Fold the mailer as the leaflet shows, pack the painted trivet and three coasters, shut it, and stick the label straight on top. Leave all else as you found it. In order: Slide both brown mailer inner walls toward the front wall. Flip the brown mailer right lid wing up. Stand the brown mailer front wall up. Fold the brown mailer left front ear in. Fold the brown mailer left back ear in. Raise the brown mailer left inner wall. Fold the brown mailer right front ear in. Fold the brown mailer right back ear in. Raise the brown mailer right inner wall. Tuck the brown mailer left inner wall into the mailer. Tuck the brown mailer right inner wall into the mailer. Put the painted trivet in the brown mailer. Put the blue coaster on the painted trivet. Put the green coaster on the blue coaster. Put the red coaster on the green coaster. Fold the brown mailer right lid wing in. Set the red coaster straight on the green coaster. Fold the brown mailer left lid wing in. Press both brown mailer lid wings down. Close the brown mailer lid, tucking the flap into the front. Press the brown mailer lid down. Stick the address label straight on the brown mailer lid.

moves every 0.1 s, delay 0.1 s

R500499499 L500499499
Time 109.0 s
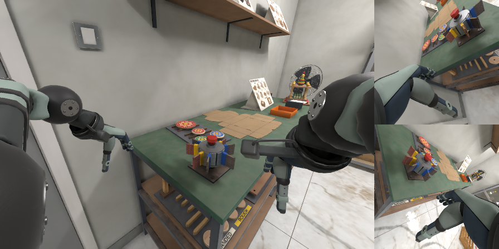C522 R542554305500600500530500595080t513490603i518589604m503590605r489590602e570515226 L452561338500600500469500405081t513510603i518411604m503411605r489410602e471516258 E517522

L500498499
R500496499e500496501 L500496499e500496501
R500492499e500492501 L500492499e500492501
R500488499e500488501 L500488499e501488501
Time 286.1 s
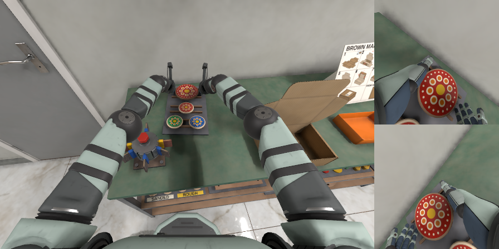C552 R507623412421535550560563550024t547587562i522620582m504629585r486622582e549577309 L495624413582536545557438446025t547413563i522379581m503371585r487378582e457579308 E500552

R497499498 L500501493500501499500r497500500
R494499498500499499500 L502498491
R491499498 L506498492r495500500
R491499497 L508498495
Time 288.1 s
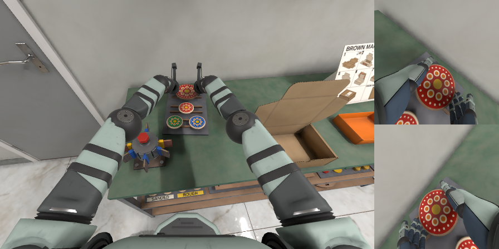C552 R501623413422536551561561550025t547587562i522620582m504630584r485624579e537579307 L499624412581536545558439446026t547413563i522379581m504370584r484376579e458578308 E500552

Rr499493508 Lm500504505
Rr499492509 Lr499507508
Rm500496505 Lr499508508
R494498495m500495505r500492509 L506497494r499508509
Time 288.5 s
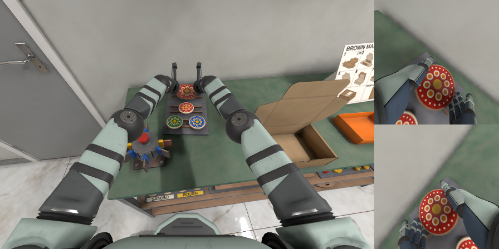C552 R501623413422537551561561550025t547587562i522620582m503631583r485624578e537579307 L500624412581537546558439446026t547413563i522379581m504370584r484376579e459579308 E500552

R494495495m500495506r500492510 L507494494r500509509
R493492494m500495506r500491510 L507491495m499504505r500510510
R493489494r500493509e505493502 L508488495
R493488494m499494506r500491510e504493501 L508488495
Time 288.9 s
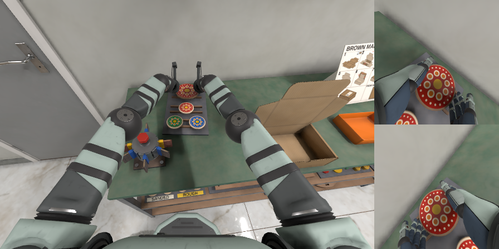C552 R501622413422537551562561550025t547587562i522620582m504630584r485624579e537578307 L500622411581537546558439446026t547413563i522379581m504370584r484377580e458577308 E500552

R493489494 L508489495m499506506r501510510
R493492494m499494506r500489512 L508490494m499505505
R492495495
Rm499494506r499490511 L508496495r502510510
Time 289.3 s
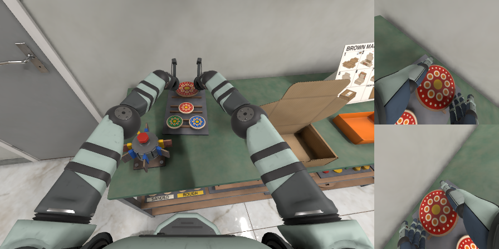C552 R501618413422537551562561550024t547587562i522620582m504629585r485624580e540574307 L499619412581537546558439446025t547413563i522379581m504371585r484378581e457575308 E500552

Rr499489511 Lm499505505
Rm499494506 Lr502511511
R492498494m499494506
R492493491m499494506 L509493491m498505505
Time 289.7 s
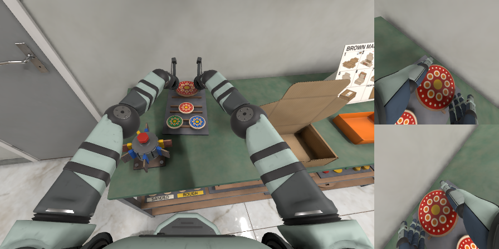C552 R501618413423537551562561550024t547587562i522620582m504628586r485622581e539574307 L499618412581537546558439446025t547413563i522379581m505371585r485378581e457575308 E500552

R491484486r500490509 L509485486m497505505
R491477482 L509478483r501511511
R490474481 L509474481m497506506r501511511
R491474480r501490510 L510473480
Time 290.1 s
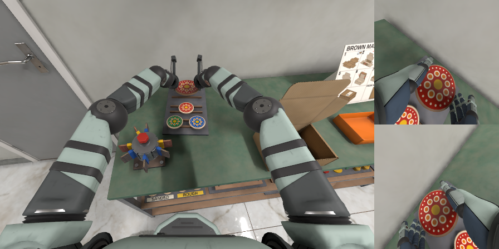C552 R501613409423537551562561549024t547587562i522620582m504628586r485621582e548567308 L499614408581537546559439447025t547413563i522379581m504371585r485378581e448570309 E500552

R491474479r501491509 L509474479
R491476476501497503500 L510476477
R491478474m498495506 L510477475500502496500m498506506
R491479470r500490510 L510478471
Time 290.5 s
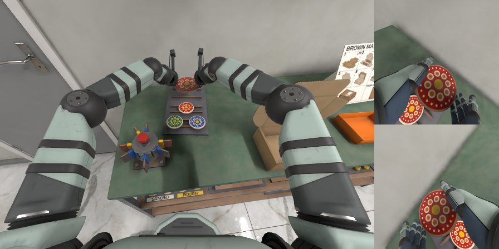C552 R501603402423538551562560550024t547587562i522620582m505628586r485621582e557557306 L499604401581537546559439447025t547413563i522379581m504372586r485378582e438562308 E500552

R490480467 L509479468m498506507r502511511
R490481465m497495505 L509480466e482493495
R491482465r500490510 L510480465500502497500e485494495
R491482465 L510481465m498506506
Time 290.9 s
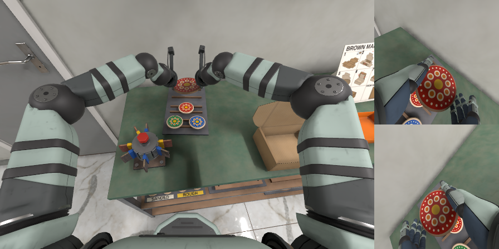C552 R501596390423538551562560550024t547587562i522620582m504629586r485622582e566550303 L499597389581537546559439447025t547413563i522379581m504371586r485378581e429556305 E500552

R491484466500497504500 L510483466
R491485469 L510484469
R492487473m497495506e510496495 L510485473
R491490481e506500498 L509489482
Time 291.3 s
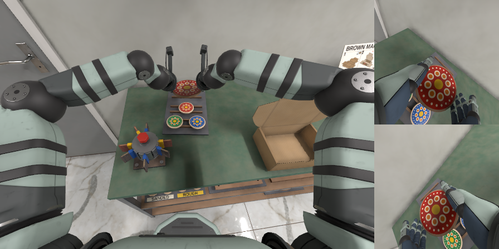C552 R501590377422538551562560550024t547587562i522620582m504629585r485622581e573544299 L499591376580538546559439447025t547413563i522379581m504371586r485378582e423552302 E500552

Rr500489511
R491497497 L509496497
Rm497493507 Lm497506506
L509496497501501496500
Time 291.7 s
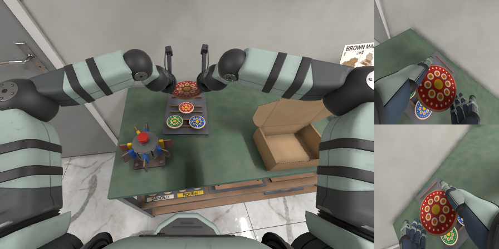C552 R501588373422538550562561550025t547587562i522620582m504630585r485622581e574543298 L499589372580538546559439447025t547413563i522379581m504371586r485378581e422550301 E500552

hold
R491497489m498495505r501488511 L509496489
R492497478501497503500 L509496479
R492496469 L508494470
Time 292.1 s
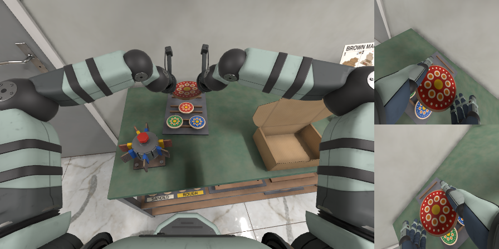C552 R501588372422538550562561550024t547587562i522620582m504629586r485622581e575543297 L499589370580537547559439448025t547413563i522379581m503371586r485378581e421550301 E500552

R492495464 L508494465m498505506
R492495462r500489511 L508494462
R492496461500498504500m497495505 L509494461e496497497
R492496460 L509495461m498505505r501512511e498495497
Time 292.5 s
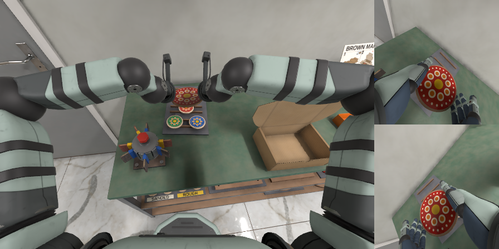C552 R501588359422538550562560551024t547587562i522620582m504629586r485621582e578539294 L499588357580537547559439447025t547413563i522379581m503371586r485378581e418547299 E500552

R492496461 L508495461e500485493
R492496462 L508494462m498505505r502512511e502475488
R492496463 L508494463r502512511e504474486
R492497467 L508495467500501496500m498506506
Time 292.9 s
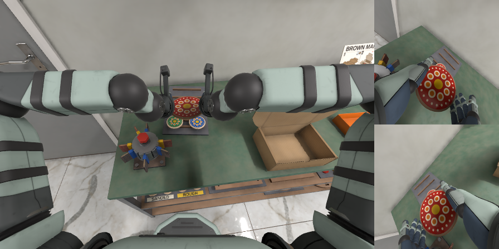C552 R501587343422538550562560551024t547587562i522620582m503629585r485622582e579534291 L499588342580537547559439447025t547413563i522379581m503371585r485378581e418540295 E500552

R492497471501497504500m498495506r501488511 L508496471
R492497480 L508497480e505490495
R492498491500498504500m499495506 Lm498506506
hold
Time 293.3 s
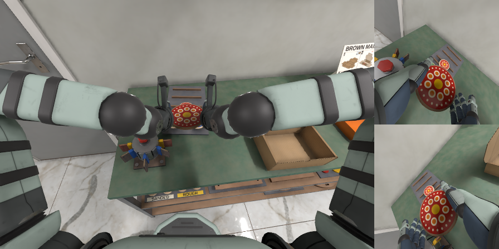C552 R500586332422538549561560551025t547587562i522620582m503629585r485622582e578530289 L499587331580537548560439448025t547413563i522379581m504371585r485378581e420532291 E500552

Rm499494506
L508497498r502512512
R493498497
Rm498495505r500489510 Lm498507507
